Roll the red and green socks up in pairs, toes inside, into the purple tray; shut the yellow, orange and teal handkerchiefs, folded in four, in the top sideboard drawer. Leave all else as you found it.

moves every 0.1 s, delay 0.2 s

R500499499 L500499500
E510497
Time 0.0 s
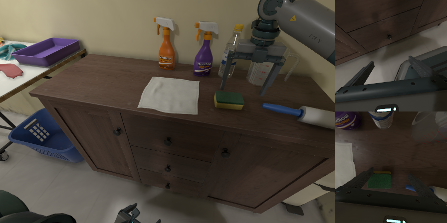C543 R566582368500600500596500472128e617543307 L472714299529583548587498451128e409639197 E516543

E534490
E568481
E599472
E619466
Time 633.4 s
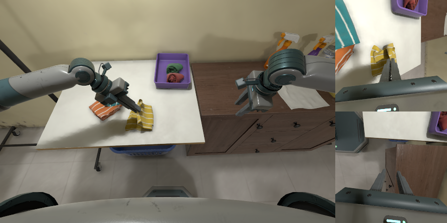C556 R571628341500598521509479597040e649561293 L463640346557582502582443504003e353580299 E500556

L487519499501499484500
L492518500501500487500
L495516500501500490500
L498510500
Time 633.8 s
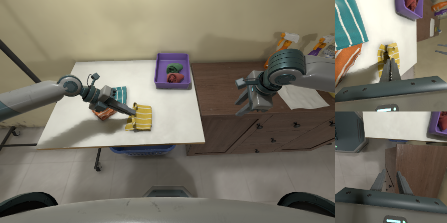C556 R571628341501598521509479597040e649561293 L457646346572569502569428503003e348584288 E500556

hold
hold
hold
hold
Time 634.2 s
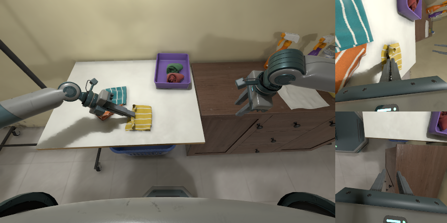C556 R571628341501598521509479597040e649561293 L457649347575566503566425503003e347587286 E500556

hold
L501499498500500499500
hold
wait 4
L501500499500500500514
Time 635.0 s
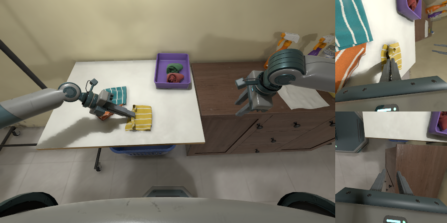C556 R571628341501598521509479597040e649561293 L457649346576565503565424503003e347587285 E500556

L501499499500500500508
hold
L500499500500500500497
L500499499500500500494
hold
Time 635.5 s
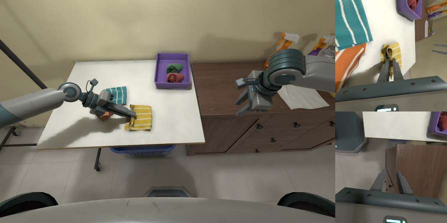C556 R571628341501598521509479597040e649561293 L457649346576565503565424503009e347587285 E500556

L500499499500500500508
hold
hold
L496499499501500502500
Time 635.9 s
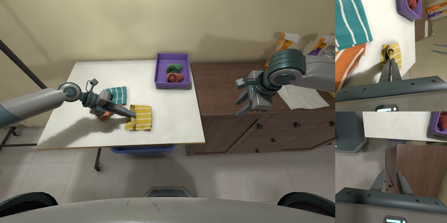C556 R571628341501598521509479597040e649561293 L457649346576565503565424503011e347587285 E500556

L491499499501500505500
L484499499500500508500
L480498499500500511504
L478496499500499513500
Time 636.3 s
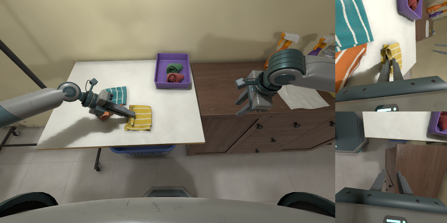C556 R571628341501598521509480597040e649561293 L455649346573568503568427503011e347585285 E500556

L478493499499500514505
L481488499499500515500
L485483498499500515505e502482514
L490478497499500516500e504481518
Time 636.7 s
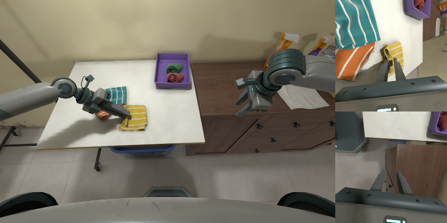C556 R571628341501598521509479597040e649561293 L448648346562578503578438504019e345580286 E500556

L493475498499500516504
L496475497499500516500
L499476496499500516504
L501476494499500517500
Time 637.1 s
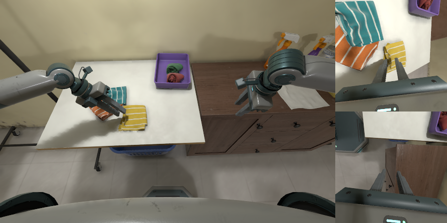C556 R571628341501598521509479597040e649561293 L444639346544590502590456504028e347573293 E500556

L503477492499500517500
L504480492499501514500
L504485493500500511500
L503491495
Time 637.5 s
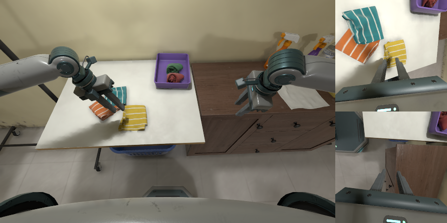C556 R571628341501598521509480597040e649561293 L445632344528596501596472505032e352569302 E500556

L501495497500500503505
hold
L500499499500500500497
hold
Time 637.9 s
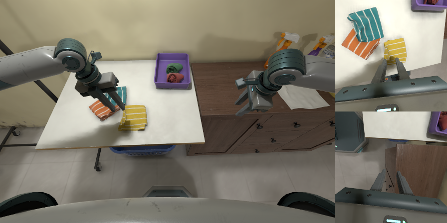C556 R571628341501598521509479597040e648561293 L445629343521598501598479505037e355568306 E500556

hold
hold
hold
L505501502500500502500
L512505505499500504505
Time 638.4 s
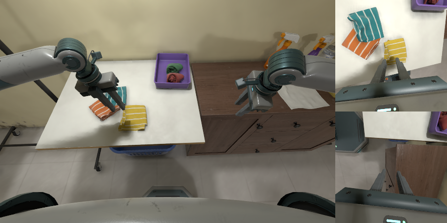C556 R571628341501598521509479597040e649561293 L445629343521598501598479505034e355568306 E500556

L521510509499499506500
L526514511499498508500
L530518510500498509500
L530520509500498510500
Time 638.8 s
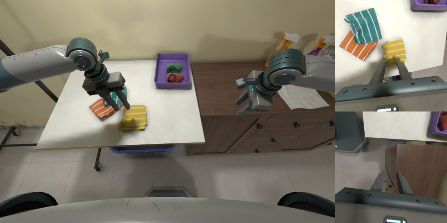C556 R571628341501598521509479597040e649561293 L451633345515599500599485506039e363570314 E500556

L530522506500498510500
L529523504499497510500e547510531
L525527502499497510500e544511526
L520529501500498509500
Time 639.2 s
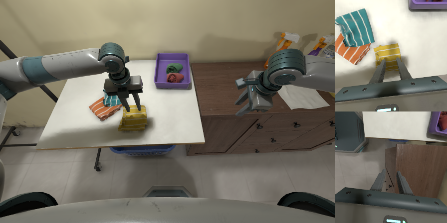C556 R571628341501598521509480597040e648561293 L462640348502600499600498509039e378574326 E500556

L513528501500499506500
L506523500
L501513500
L500506498
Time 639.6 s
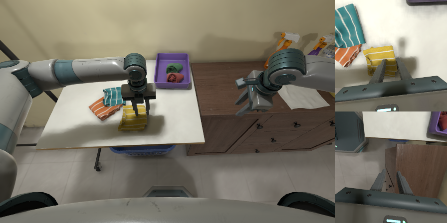C556 R571628341500598521509480597040e648561293 L467650349494600498599506511039e389578331 E500556

hold
hold
hold
hold
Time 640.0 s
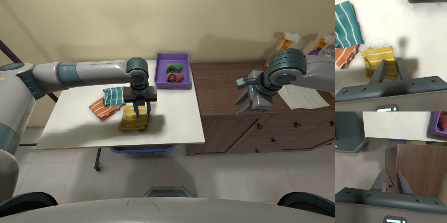C556 R571628341500598521509479597040e648561293 L468652349494600499599506511039e389579331 E500556

L499502500
L499503499
hold
hold
hold
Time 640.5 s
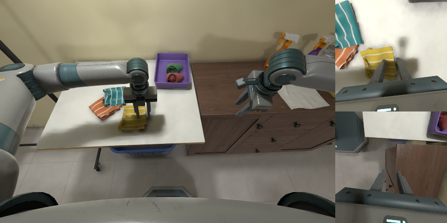C556 R571628341500598521509480597040e648561293 L468653349494600499599506511039e389580330 E500556

L499500499
hold
L499501499
L497501499
L495501499500500500491
L493500499
L492499499500500500482
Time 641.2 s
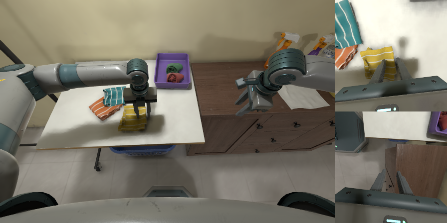C556 R571628341500598521509480597040e648561293 L467653349494600499599506511039e389580330 E500556

L492499498
L492500498501500500490
L492501498
L492501498500500500494
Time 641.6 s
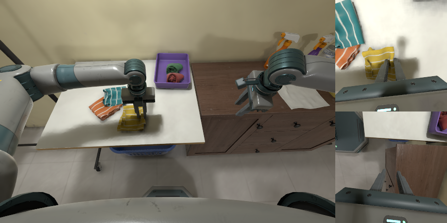C556 R571628341500598521509480597040e648561293 L465653349494600499599506511011e386580329 E500556

L494500499500500500494
hold
L498501499
hold
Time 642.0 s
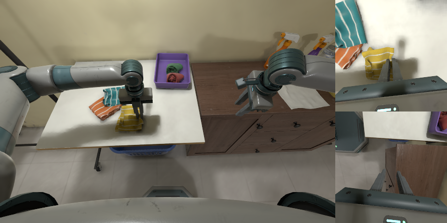C556 R571628341500598521509479597040e648561293 L463653348494600499599506511009e385580328 E500556

L499501499
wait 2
L500497499
L501494500
L503488500
L504484500
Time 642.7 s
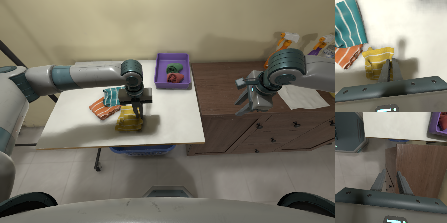C556 R571628341500598521509480597040e648561293 L463653348494600499599506511009e385580328 E500556

L503480499500500503500
L502480499499500506500
L501479499499500509500
L501480500499499510500
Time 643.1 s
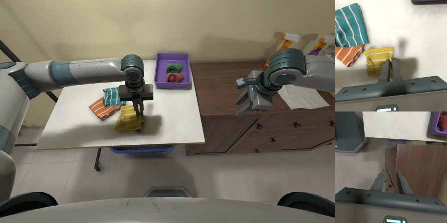C556 R571628341501598521509479597040e648561293 L464647349491600499599509511009e387577331 E500556

L500483499499499509500e518484513
L499486499499500507500e515482511
L499491499e509486507
hold
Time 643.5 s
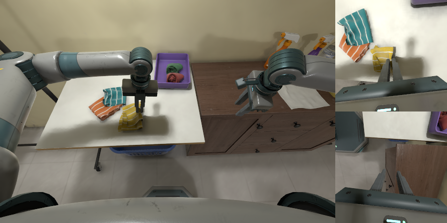C556 R571628341500598521509479597040e648561293 L464641349480598498597520511009e394571335 E500556

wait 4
L499499499
hold
hold
L499497499
L500494499
L501490499e500492502
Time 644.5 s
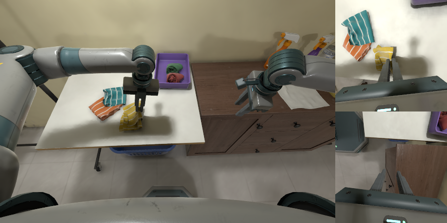C556 R571628341500598521509480597040e648561293 L464640349479598497597521511009e395569336 E500556

L502487499e503485504
L502486499e502482504
L502486499e503481504
L501488498e503486503
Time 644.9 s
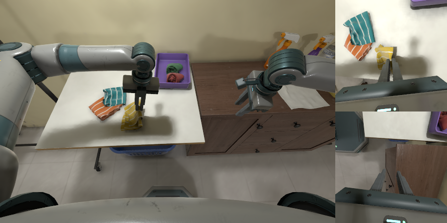C556 R571628341500598521509480597040e648561293 L465637349479598498597521511009e395565337 E500556

L501490499
L500494499
hold
hold
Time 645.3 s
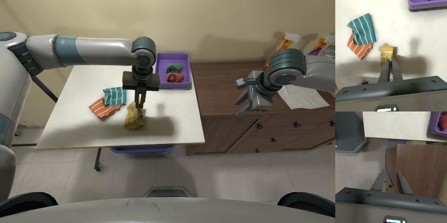C556 R571628341500598521509480597040e648561293 L466633349479598498597521511009e396561338 E500556

hold
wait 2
L500495499500500499500
L501490499500500497500
L502483498501500495500
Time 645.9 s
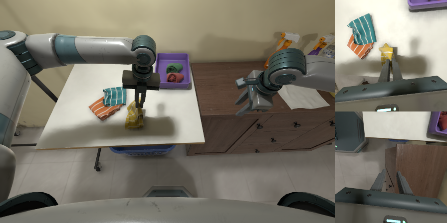C556 R571628341500598521509479597040e648561293 L466632349479598497597521511009e396561338 E500556

L503479497501499494500
L504477496501499493500
L506476496502500493500
L506477496504501493500
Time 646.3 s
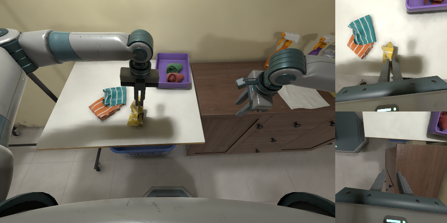C556 R571628341500598521509480597040e648561293 L467627348485599498598515512009e393558336 E500556

L507476496507502494500
L508477494508502494500
L509478493509503494500
L507482493507502495500
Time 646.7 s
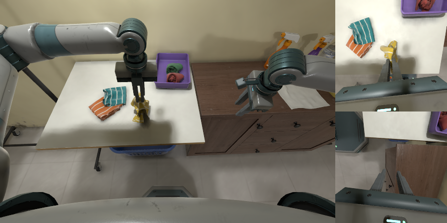C556 R571628341500598521509480597040e648561293 L469619347493600504599507511009e390554335 E500556

L505486494506502497500
L503492496503501498500
hold
hold
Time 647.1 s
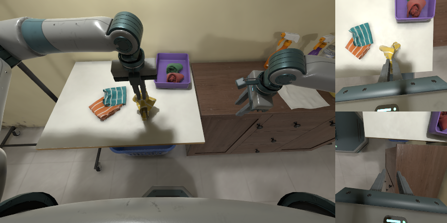C556 R571628341500598521509480597040e648561293 L472613345498599513600501509009e389552335 E500556

hold
hold
hold
hold
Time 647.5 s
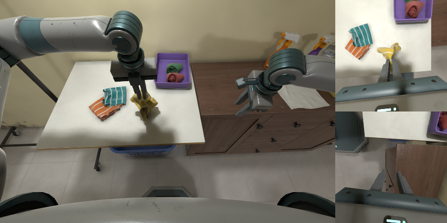C556 R571628341500598521509480597040e648561293 L472613345499599513600500508009e388552335 E500556

hold
hold
hold
hold
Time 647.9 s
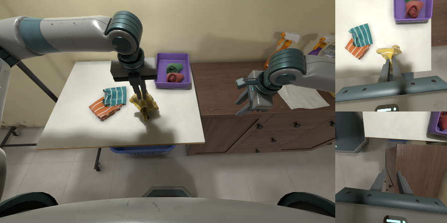C556 R571628341500598521509479597040e648561293 L472613345499599513600500508009e388552335 E500556

hold
hold
L501501500499500501500
L502505502498500502500
L505510505495500504500
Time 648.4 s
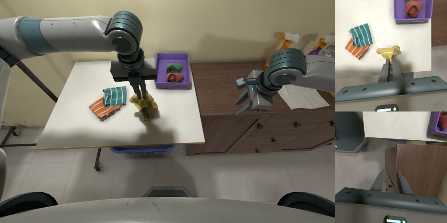C556 R571628341500598521509479597040e648561293 L472613345499599513600500508009e389552335 E500556

L506513508494500505500
L508514509493499506500
L508514509493499506500
L508515509493500506500
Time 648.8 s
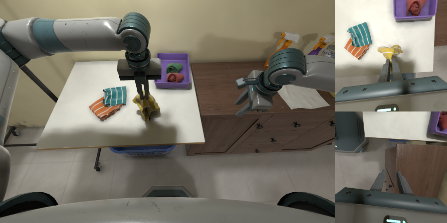C556 R571628341501598521509479597040e648561293 L475617348493600506599506508009e395554338 E500556

L508515508493500505500
L509514509495500505500
L509514509497500505500
L510514509499500505500e524503507
